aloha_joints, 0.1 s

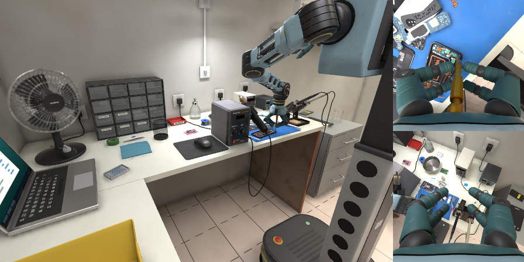R joints 74 80 -59 134 79 -68 121, 470 -222 1169, 58 27 -77, 42 -91 0, 35, tips 19 -26 131, 19 26 131, -19 26 131, -19 -26 131. L joints 64 7 -108 79 -114 65 -67, 383 -23 788, 1 0 -100, -85 -52 -1, 13, tips 19 14 109, 19 -15 109, -19 -15 109, -19 15 109. Torso joints 785. Base. Camera -353 844 1214, 82 -41 -39, -46 -89 -2
[1.115, 0.123, -1.891, 1.377, -1.991, 1.143, -1.167, 0.11, 0.019, 0.014, 0.109, 0.019, -0.015, 0.109, -0.019, -0.015, 0.109, -0.019, 0.015, 0.109, 1.284, 1.399, -1.026, 2.334, 1.379, -1.182, 2.105, 0.31, 0.019, -0.026, 0.131, 0.019, 0.026, 0.131, -0.019, 0.026, 0.131, -0.019, -0.026, 0.131, 0.785, 0.000, 0.000, 0.000]

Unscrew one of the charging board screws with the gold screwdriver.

[1.165, 0.096, -1.953, 1.323, -1.903, 1.091, -1.870, 0.11, 0.019, 0.014, 0.109, 0.019, -0.015, 0.109, -0.019, -0.014, 0.108, -0.019, 0.014, 0.108, 1.284, 1.398, -1.026, 2.332, 1.379, -1.181, 2.104, 0.31, 0.019, -0.025, 0.131, 0.019, 0.026, 0.131, -0.019, 0.026, 0.131, -0.019, -0.027, 0.131, 0.785, 0.000, 0.000, 0.000]
